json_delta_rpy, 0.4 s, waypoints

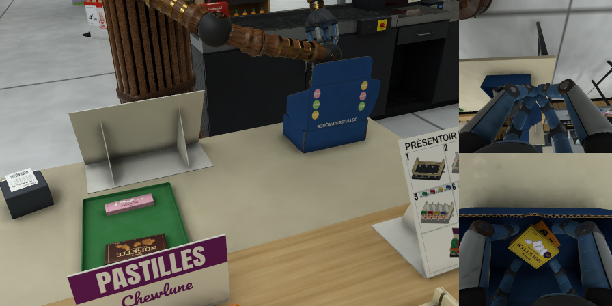R 690 192 36, 0 0 -100, 94 34 0, 98, tips 0 -58 179, 58 0 179, -1 59 179, -58 0 179. L 519 438 239, 41 -16 -90, -26 92 -28, 9, tips 0 18 176, 8 3 176, -1 -11 176, -9 3 176. Base. Camera 1477 -1027 735, -64 59 -49, 70 72 -5

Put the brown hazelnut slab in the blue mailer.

{"right": {"position": {"x": -0.8, "y": -1.9, "z": 0.8}, "thumb": {"thumb_x": 0.0, "thumb_y": 0.1, "thumb_z": 0.0}, "index": {"index_x": 0.4, "index_y": 0.0, "index_z": -0.3}, "middle": {"middle_x": 0.0, "middle_y": -0.3, "middle_z": 0.0}, "ring": {"ring_x": -0.1, "ring_y": 0.0, "ring_z": -0.1}}, "left": {"position": {"x": 0.0, "y": -0.1, "z": 0.0}, "rotation": {"roll": 0.1, "pitch": 0.0, "yaw": 0.0}, "grip": 0.00, "thumb": {"thumb_x": 0.0, "thumb_y": -17.4, "thumb_z": -10.4}, "index": {"index_x": -23.0, "index_y": -1.0, "index_z": -18.5}, "middle": {"middle_x": 2.2, "middle_y": 23.0, "middle_z": -18.4}, "ring": {"ring_x": 23.6, "ring_y": -1.6, "ring_z": -18.3}}}
